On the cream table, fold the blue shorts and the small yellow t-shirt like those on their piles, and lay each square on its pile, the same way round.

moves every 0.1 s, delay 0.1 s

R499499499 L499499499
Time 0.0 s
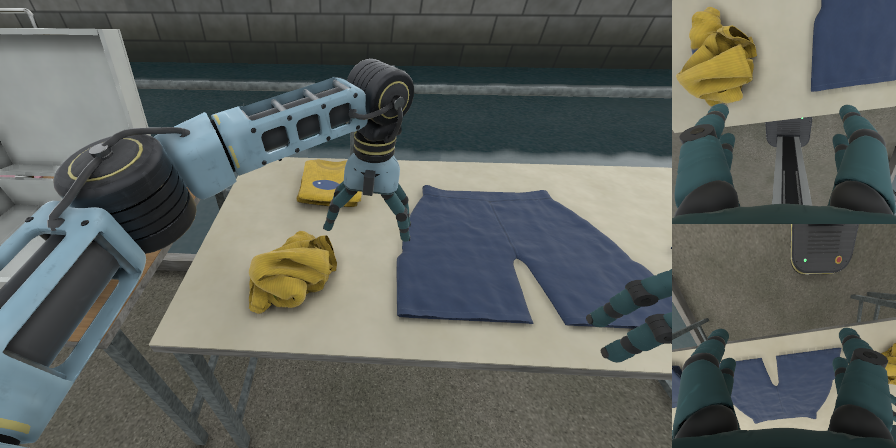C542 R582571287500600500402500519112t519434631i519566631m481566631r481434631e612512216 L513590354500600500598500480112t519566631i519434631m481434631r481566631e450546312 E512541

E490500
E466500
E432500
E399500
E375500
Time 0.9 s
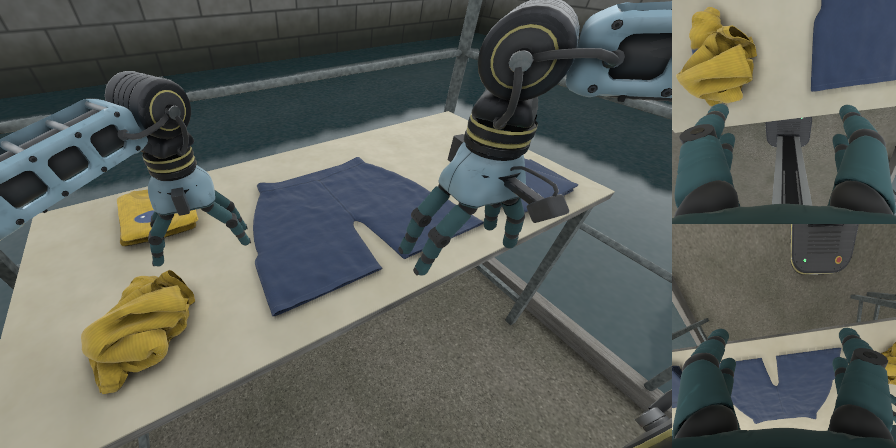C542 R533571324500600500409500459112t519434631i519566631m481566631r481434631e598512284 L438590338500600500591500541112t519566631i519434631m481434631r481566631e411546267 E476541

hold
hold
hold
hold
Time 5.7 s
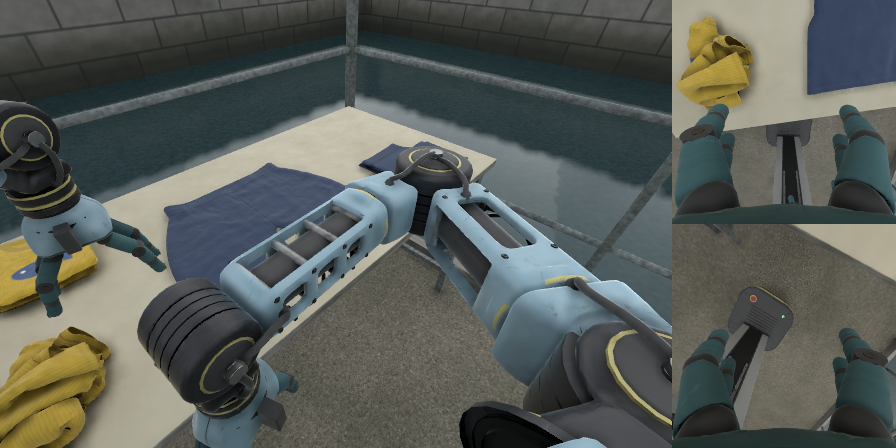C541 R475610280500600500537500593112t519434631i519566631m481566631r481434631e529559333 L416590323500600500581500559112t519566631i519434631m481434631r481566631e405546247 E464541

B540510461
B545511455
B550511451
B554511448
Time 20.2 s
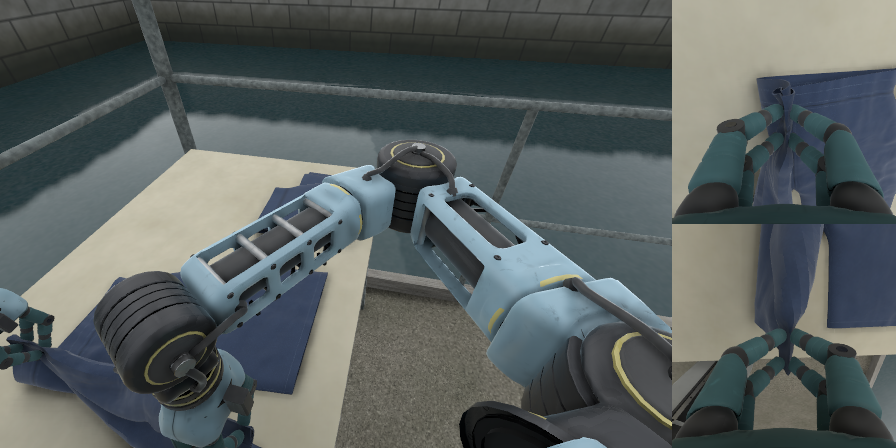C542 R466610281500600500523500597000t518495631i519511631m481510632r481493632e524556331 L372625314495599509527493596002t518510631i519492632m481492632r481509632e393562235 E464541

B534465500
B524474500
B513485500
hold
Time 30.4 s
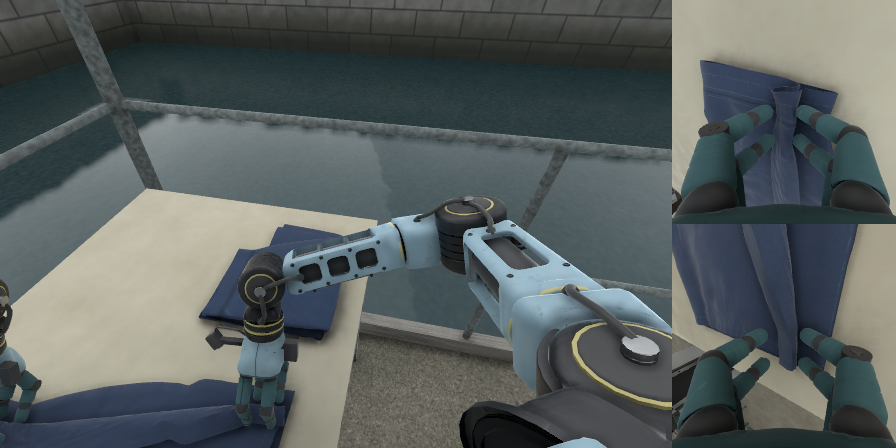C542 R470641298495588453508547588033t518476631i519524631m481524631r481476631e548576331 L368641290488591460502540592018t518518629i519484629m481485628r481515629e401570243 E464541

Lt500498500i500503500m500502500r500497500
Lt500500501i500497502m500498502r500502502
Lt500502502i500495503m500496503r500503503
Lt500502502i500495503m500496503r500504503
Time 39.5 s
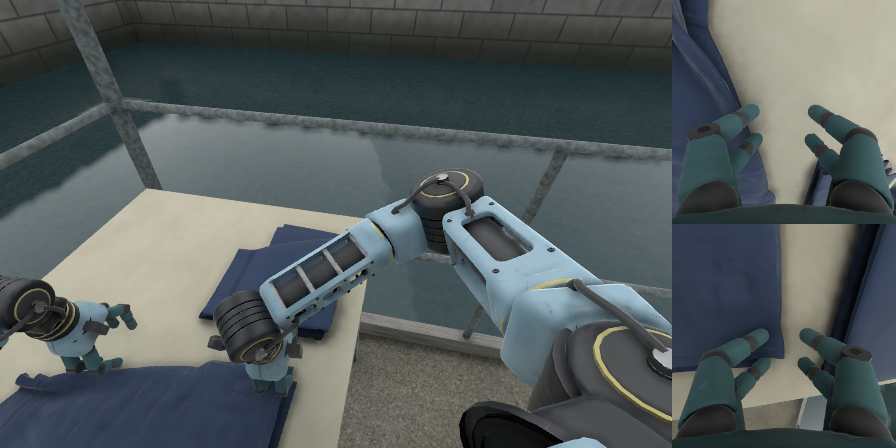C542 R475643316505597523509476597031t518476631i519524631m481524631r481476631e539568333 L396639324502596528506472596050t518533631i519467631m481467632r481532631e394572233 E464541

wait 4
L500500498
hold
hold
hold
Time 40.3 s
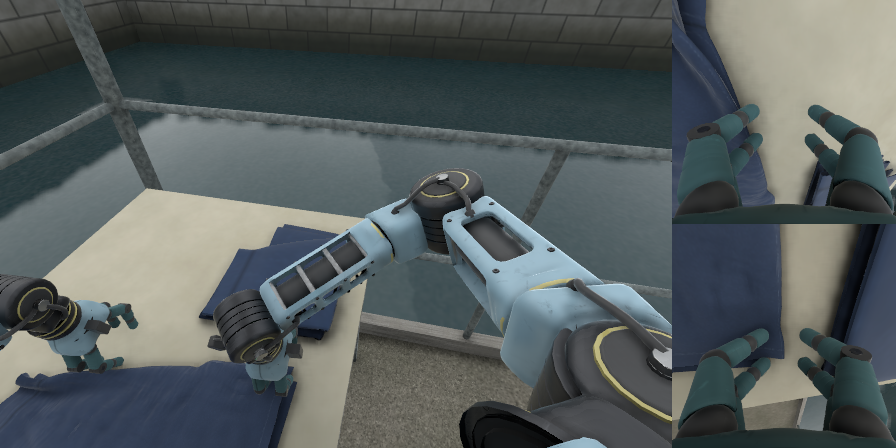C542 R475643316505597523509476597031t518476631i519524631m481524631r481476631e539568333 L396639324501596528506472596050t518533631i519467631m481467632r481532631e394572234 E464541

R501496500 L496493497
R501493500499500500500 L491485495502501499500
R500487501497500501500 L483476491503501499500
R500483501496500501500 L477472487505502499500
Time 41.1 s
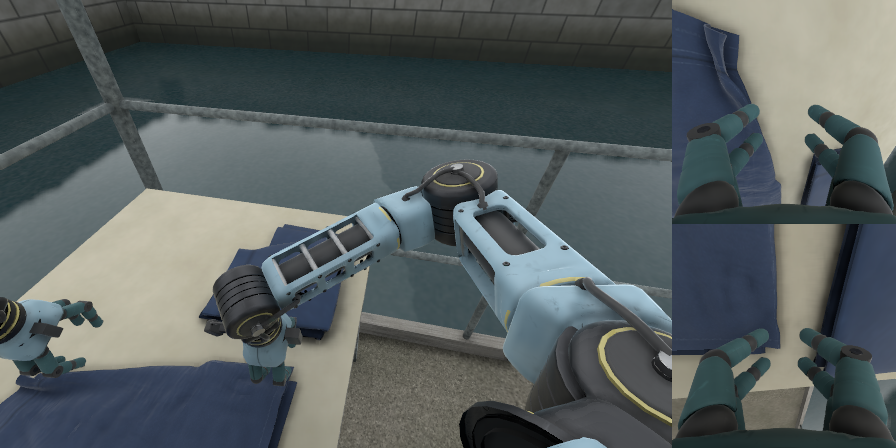C542 R474634316503599517509483598031t518476631i519524631m481524631r481476631e542564334 L384629318504594534509465593050t518533631i519467631m481467632r481532631e388569222 E464541

R489473498495500501500 L464500469504504500500
R486472497495500501500 L464502468504504500500
R484471495495500501500 L471503473504504500500
R482471494494500501500 L477505479504504500500
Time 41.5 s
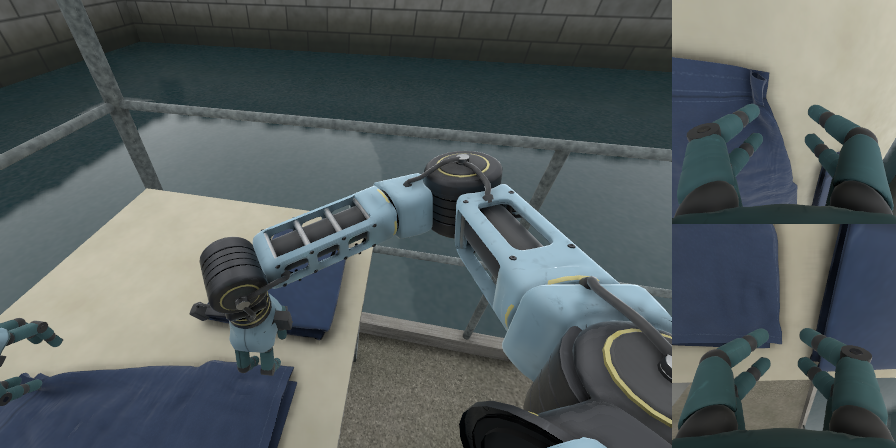C542 R470626316502599511509488599031t518476631i519524631m481524631r481476631e541561334 L374629309506592538513462591050t518533631i519467631m481467632r481532631e385569214 E464541

R479471493493500501500 L484513486504503500500
R477472492493500502500 L489521490503503500500
R478476491494500502500 L494524494503503500500
R482481492495500501500 L497522496
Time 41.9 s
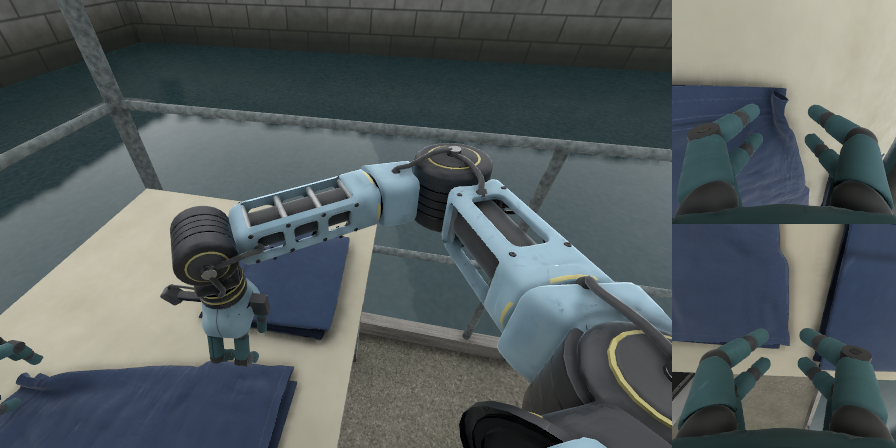C542 R463616313501600504509496599031t518476631i519524631m481524631r481476631e537559334 L368634304508591542517458589050t518533631i519467631m481467632r481532631e384571208 E464541

R489488494 L500514498
L501507499
L501502499500500500500
hold
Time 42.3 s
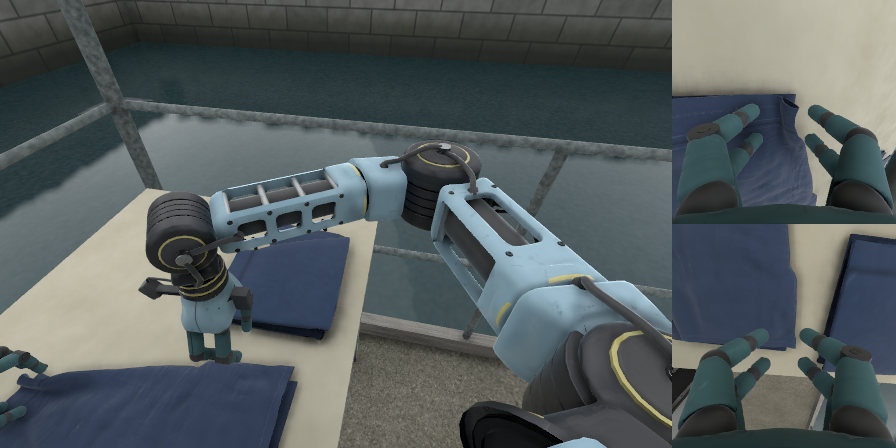C542 R459612311500600500509500600031t518476631i519524631m481524631r481476631e532557333 L367639304508590543518456588050t518533631i519467631m481467632r481532631e385573208 E464541

hold
L502499500
hold
hold
R502499500
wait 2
R501500500
hold
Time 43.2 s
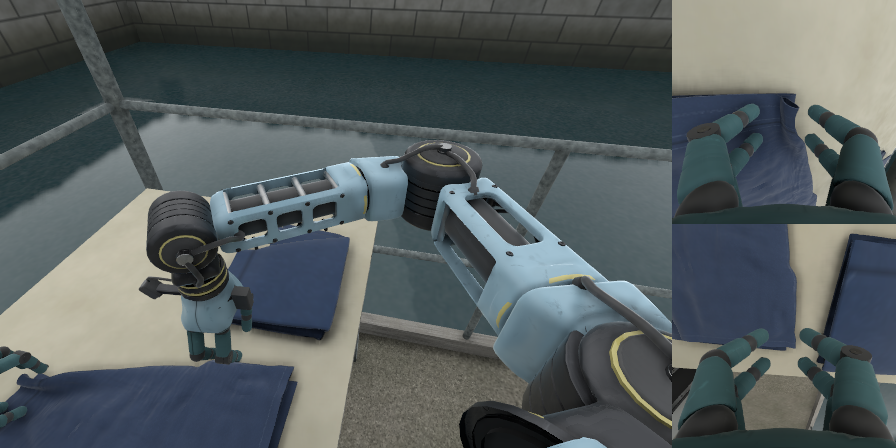C542 R459612312500600500509500600031t518476631i519524631m481524631r481476631e533557333 L367639304509590543518456588050t518533631i519467631m481467632r481532631e385573208 E464541

R501500500
hold
L501499501
L502499503
L503499508
L504499512
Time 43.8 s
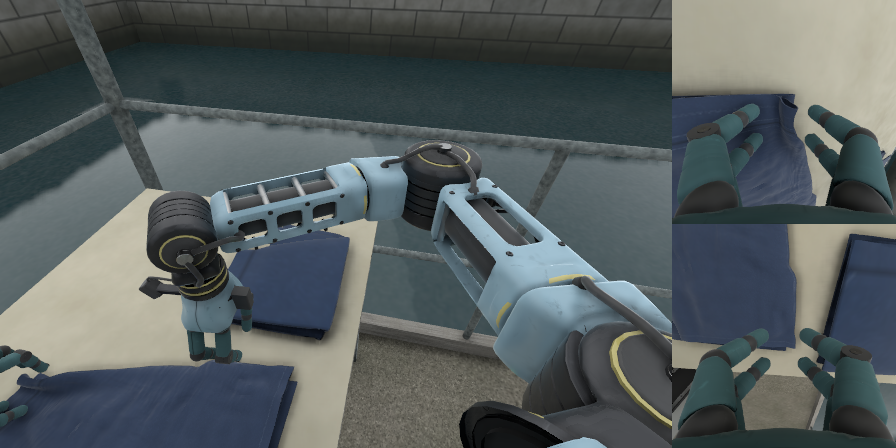C542 R459612312500600500509500600031t518476631i519524631m481524631r481476631e533557333 L367639304509590543518456588050t518533631i519467631m481467632r481532631e385573209 E464541

L504499515
L505499516
L505498517
L505498517
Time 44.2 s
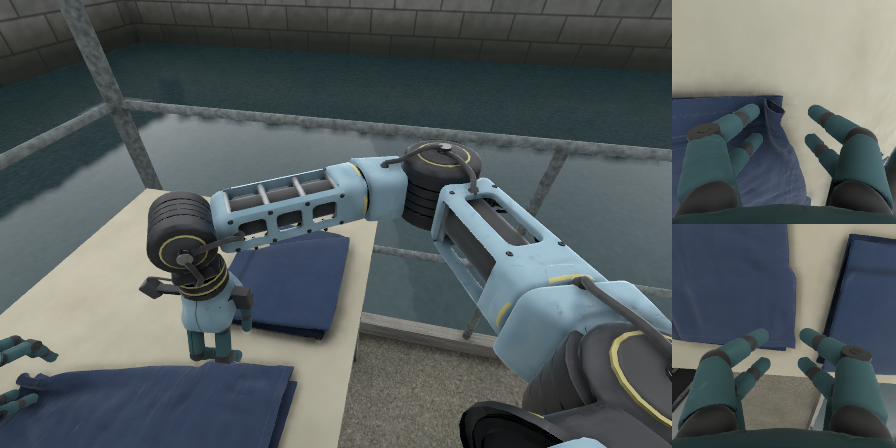C542 R459612312500600500509500600031t518476631i519524631m481524631r481476631e532557333 L368639309509590542518457588050t518533631i519467631m481467632r481532631e386574213 E464541

L505499518499500501500
L505500518497500501500
L505500518496500501500
L505500518496500501500
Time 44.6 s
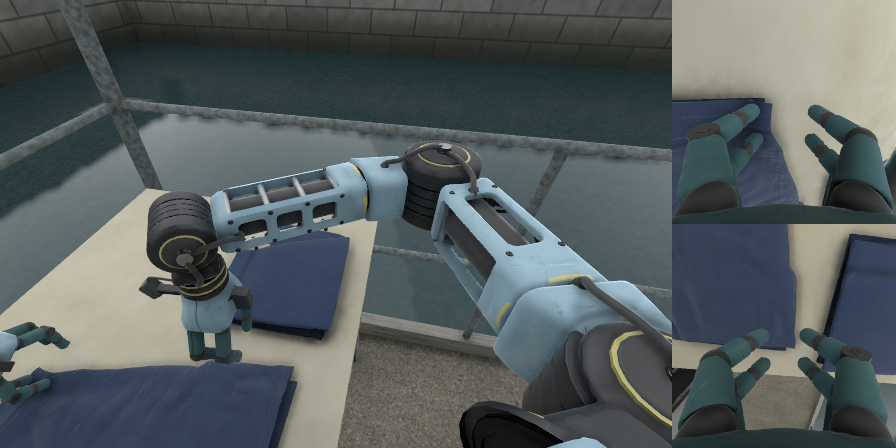C542 R459612312500600500509500600031t518476631i519524631m481524631r481476631e533557333 L370639315509591541518458589050t518533631i519467631m481467632r481532631e388574220 E464541

L505499516497500501500
L505499513497500501500
L505496510497500501500
L505493508497500501500
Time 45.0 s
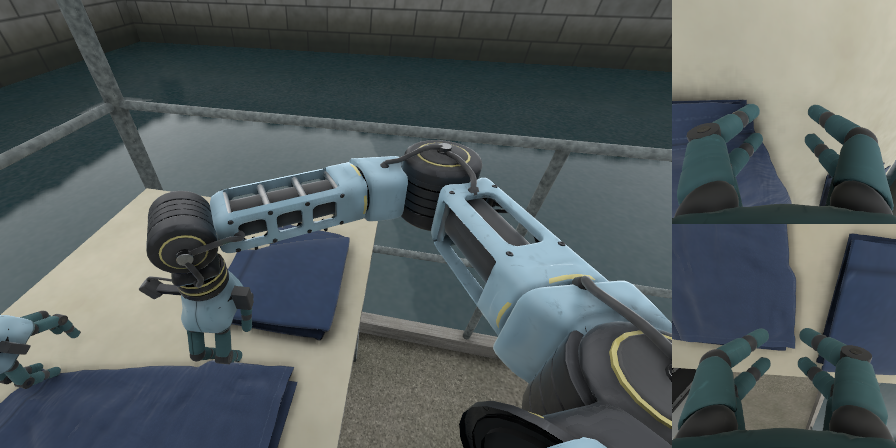C542 R459612312500600500509500600031t518476631i519524631m481524631r481476631e532557333 L371639321508593537519462591050t518533631i519467631m481467632r481532631e392574228 E464541

L506489506497500501500
L506486505497500501500
L507482504497500501500
L507479502497500501500
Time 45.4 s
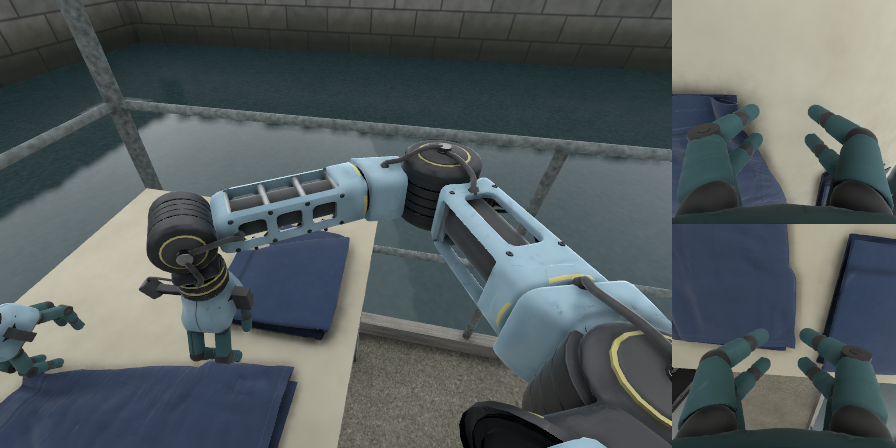C542 R459612312500600500509500600031t518476631i519524631m481524631r481476631e532557333 L372636323507594533519466592050t518533631i519467631m481467632r481532631e394572233 E464541

L507479500497500501500
L506481499
L505487498
hold
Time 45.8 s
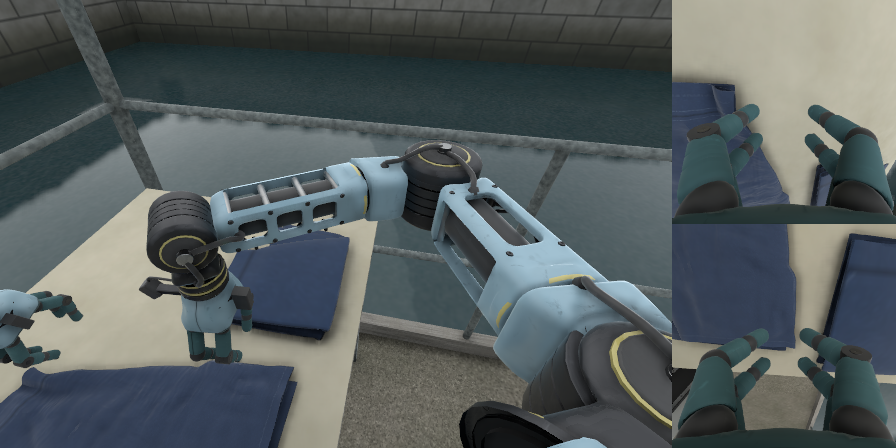C542 R459612312500600500509500600031t518476631i519524631m481524631r481476631e532557333 L374630324506595530519469593050t518533631i519467631m481467632r481532631e394569234 E464541

hold
hold
L501499499
hold
hold
L502498499
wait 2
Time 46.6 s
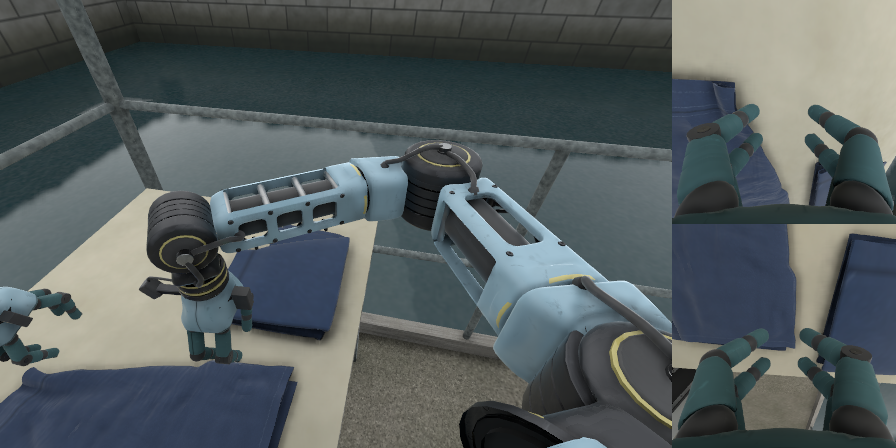C542 R459612312500600500509500600031t518476631i519524631m481524631r481476631e532557333 L375629324506595530519469593050t518533631i519467631m481467632r481532631e393568233 E464541

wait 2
B498497506
B496491517
B492483530
B489476541
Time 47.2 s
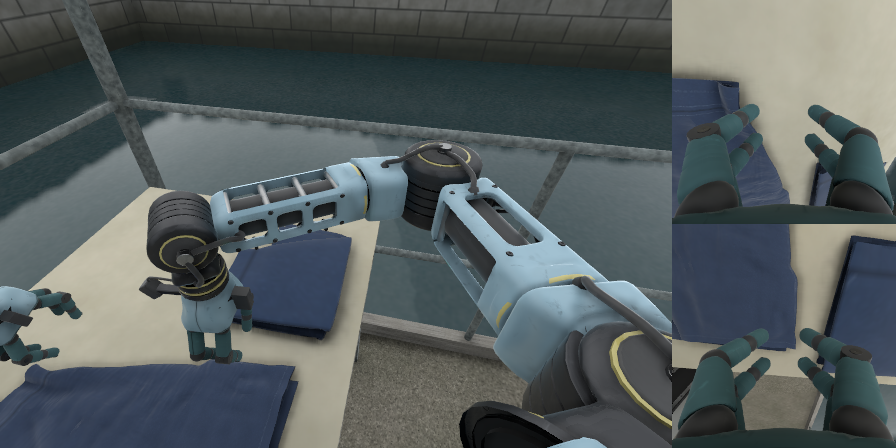C542 R459612311501600500509500600031t518476631i519524631m481524631r481476631e533557333 L375629324507595530519469593050t518533631i519467631m481467632r481532631e394568233 E464541

B487470552
B485465562
B483460570
B482457576
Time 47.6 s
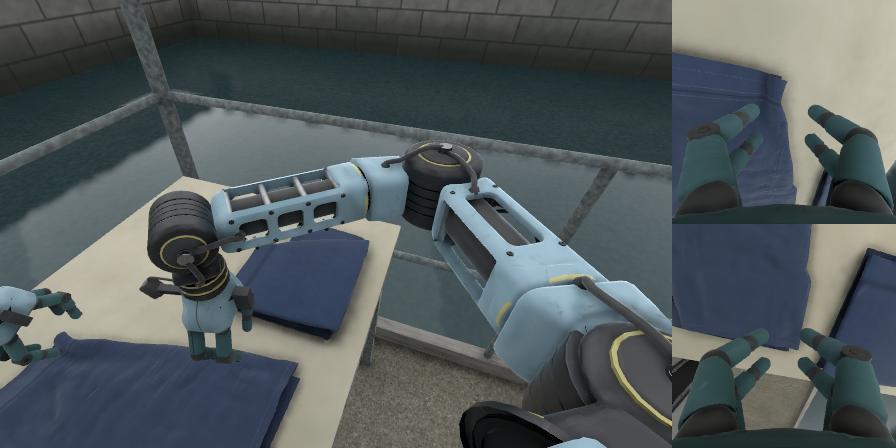C542 R459612312500600500509500600031t518476631i519524631m481524631r481476631e533557333 L375628324506595531519469593050t518533631i519467631m481467632r481532631e393568233 E464541

B482454580
B481453582
B480453582
B481454581
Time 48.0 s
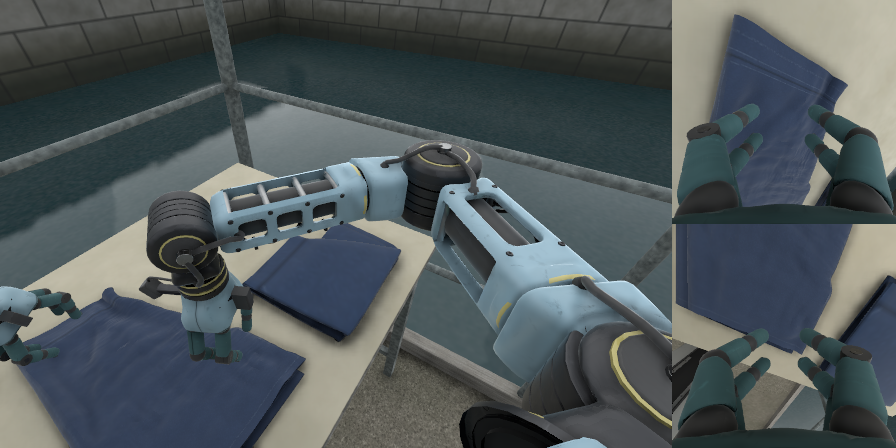C542 R459612312500600500509500600031t518476631i519524631m481524631r481476631e533557333 L375628324506595531519469593050t518533631i519467631m481467632r481532631e393568234 E464541

B482456577
B483459572
B485464564
B487469555
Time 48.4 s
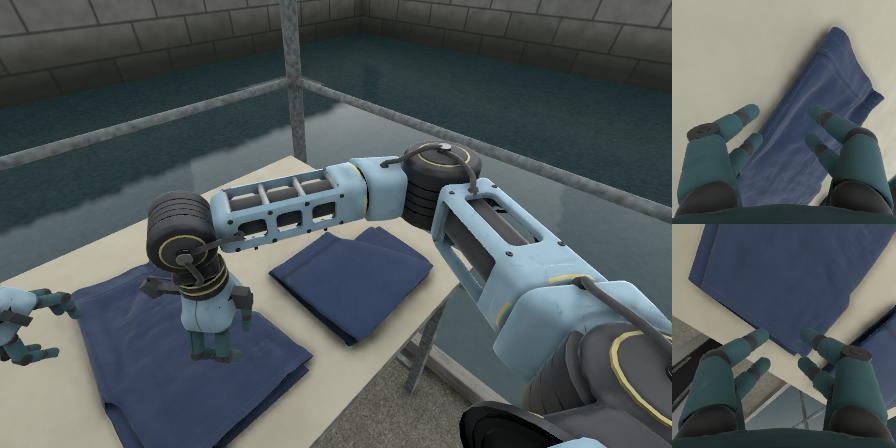C542 R459612312500600500509500600031t518476631i519524631m481524631r481476631e532557333 L375628324506595531519469593050t518533631i519467631m481467632r481532631e393568234 E464541

B489475544
B491481533
B495489520
hold
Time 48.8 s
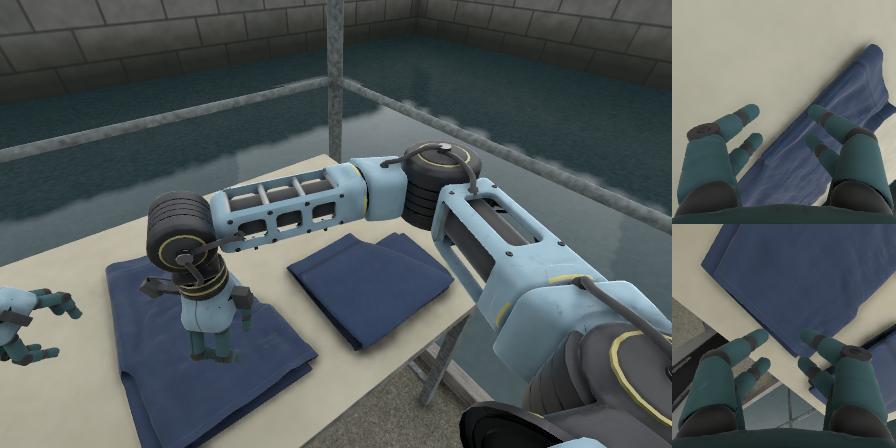C542 R459612312500600500509500600031t518476631i519524631m481524631r481476631e532557333 L375628324506595530519469593050t518533631i519467631m481467632r481532631e393568233 E464541

hold
hold
hold
hold
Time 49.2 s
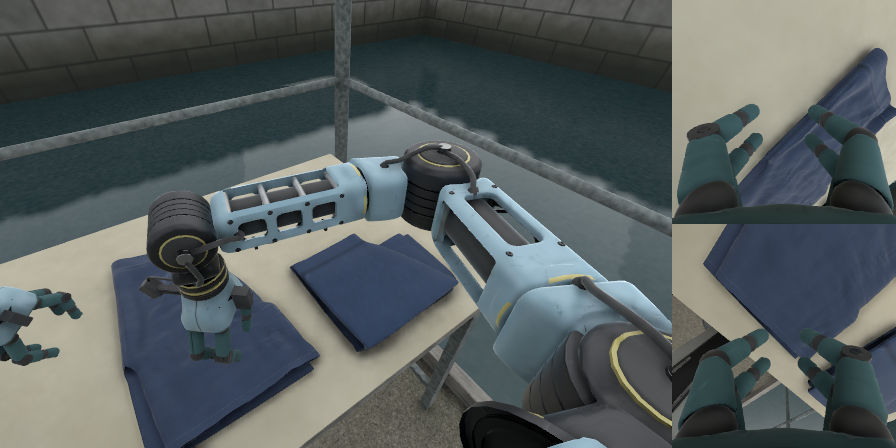C542 R459612312500600500509500600031t518476631i519524631m481524631r481476631e533557333 L375629324506595530519469593050t518533631i519467631m481467632r481532631e394568233 E464541

hold
hold
hold
hold
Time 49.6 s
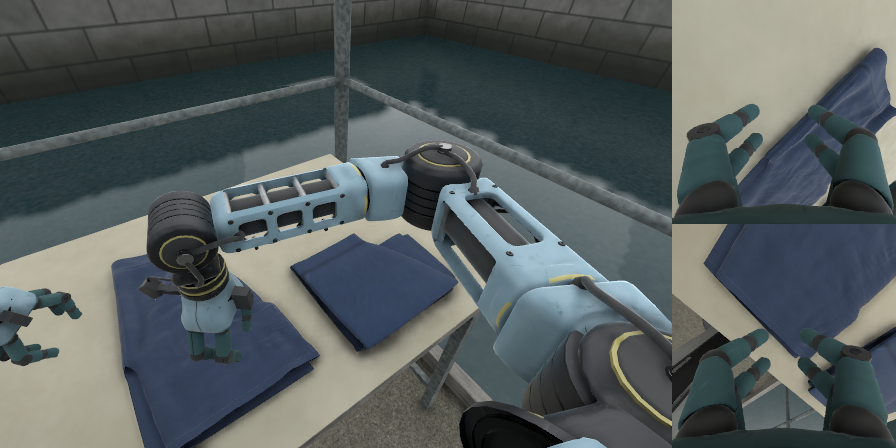C542 R459612312500600500509500600031t518476631i519524631m481524631r481476631e532557333 L375628324506595530519469593050t518533631i519467631m481467632r481532631e393568233 E464541

hold
E503501
E521505
E551513
E583521
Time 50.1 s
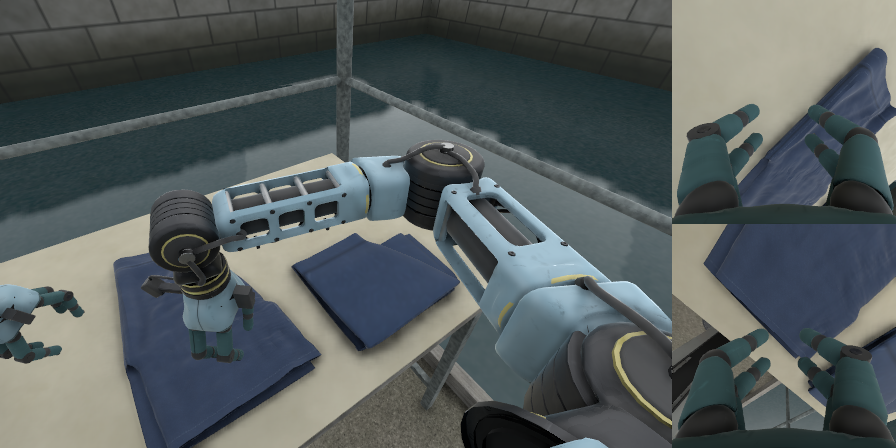C542 R461612312500600500511500599031t518476631i519524631m481524631r481476631e534557333 L376628326507595530521469593050t518533631i519467631m481467632r481532631e393568235 E465541

E601526
E598525
E573519
hold
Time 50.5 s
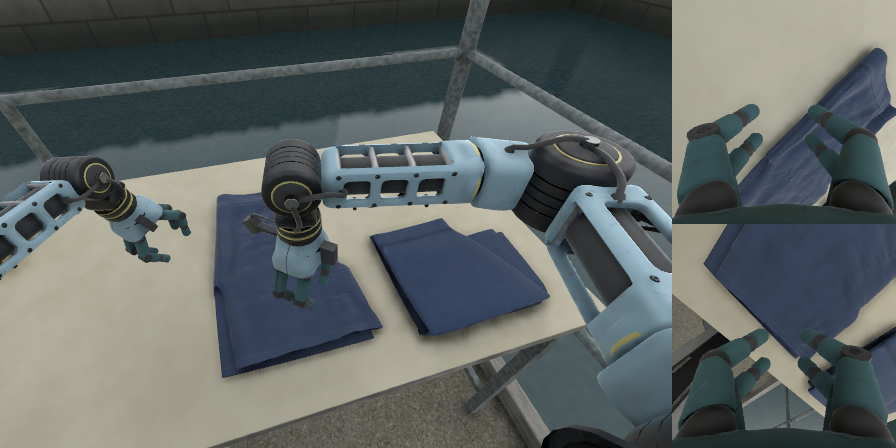C547 R493610322500600500545500589031t518476631i519524631m481524631r481476631e569555315 L418626364517595526552469580050t518533631i519467631m481467632r481532631e403566273 E486547

hold
hold
hold
hold
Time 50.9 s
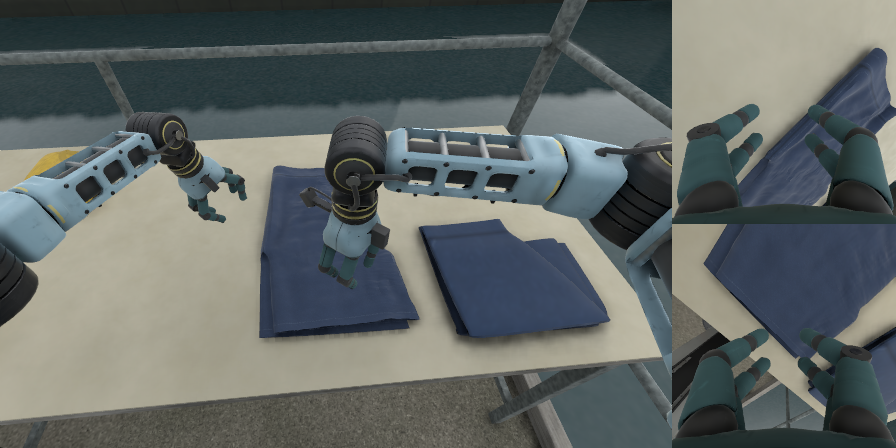C549 R506609322500600500558500582031t518476631i519524631m481524631r481476631e580554305 L439626375521595523563469571050t518533631i519467631m481467632r481532631e410565287 E494549

hold
Rt500499500
R502500502500504500500t500490500i500509500m500509500r500491500 L502498497499499500500
R503500505500508500500 L504497496499497500500
R506500509500514500500 L508496495498494500500
R507501512500518500500 L510496493497493501500
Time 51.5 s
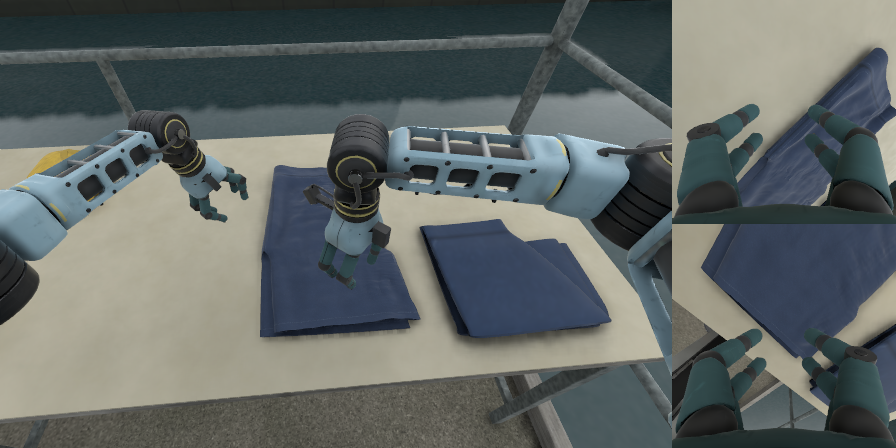C549 R507610324500600500562500578046t518468631i519530631m481530631r481470631e581554305 L439625374520595523562470573050t518533631i519467631m481467632r481532631e410565287 E494549

R508501514500522500500 L512496492496492501500
R508502515501523500500 L512496492496492501500
R508502515501523500500 L511496493496491501500
R507503515501523500500 L511497493496491501500
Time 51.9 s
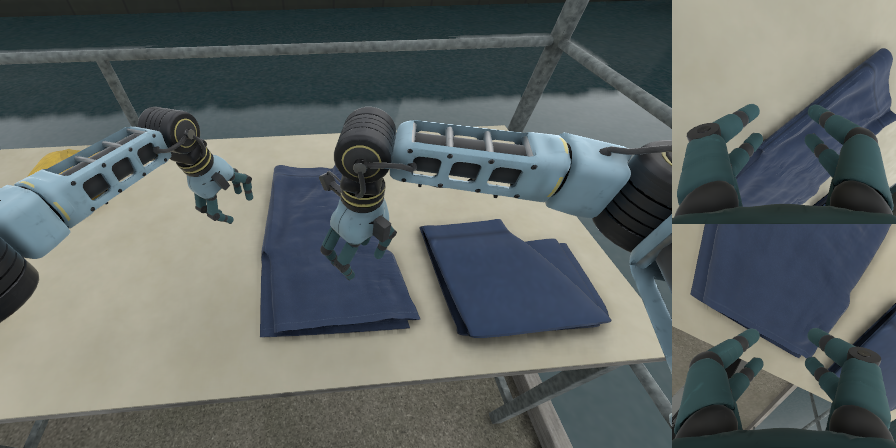C549 R509610329500600500579500561050t518467631i519533631m481532631r481468631e581555304 L443624372517596520555473579050t518533631i519467631m481467632r481532631e410564288 E494549

R507503514500523500500 L511497493496491500500
R507503514500523500500 L511497492496491500500
R507504514500523500500 L511498492496491500500
R506504514501523500500 L511498492496492501500
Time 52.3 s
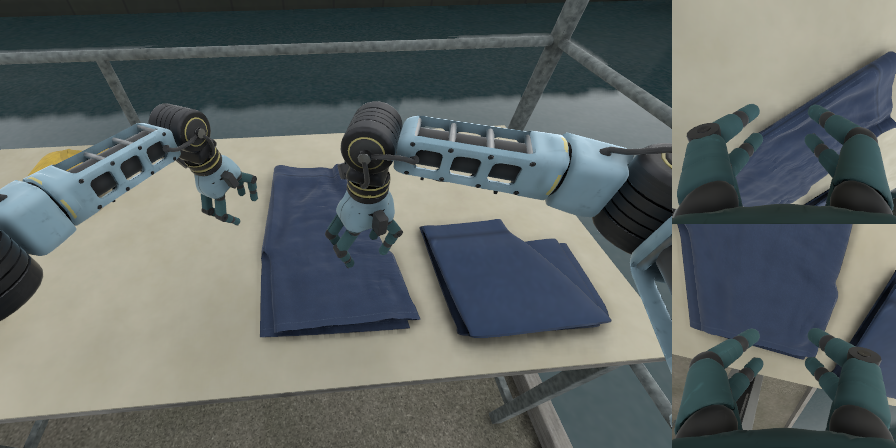C549 R511611334500600499593500537050t518467631i519533631m481532631r481468631e582555304 L447623370515597518546477586050t518533631i519467631m481467632r481532631e411563288 E494549

R505505514501523500500 L511498493496492501500
R505504513501522500500 L510498493496492501500
R505505513500522500500 L510499493496491501500
R504504513500523500500 L509499493496491500500
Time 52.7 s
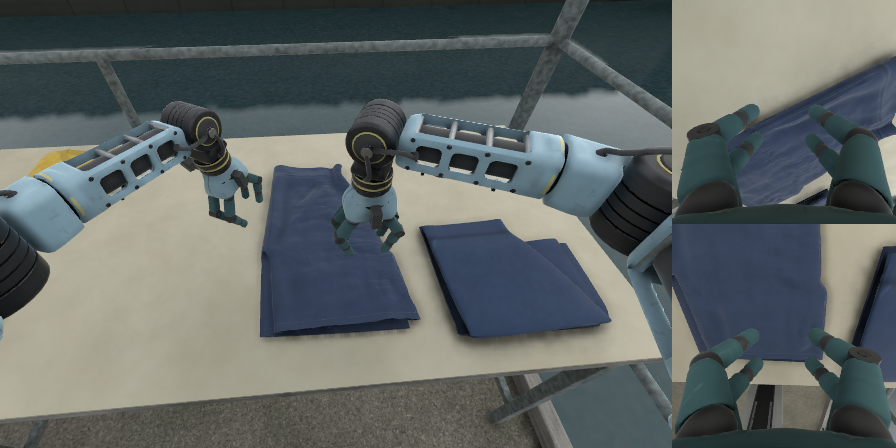C549 R513613339500600500599500511050t518467631i519533631m481532631r481468631e581556304 L450623368512598515537482591050t518533631i519467631m481467632r481532631e413563289 E494549

R503505513501523500500 L510499493496491500500
R502505512501523500500 L509499494497491500500
R502505512501523500500 L509499494497492501500
R501505512500523500500 L509499494497492501500
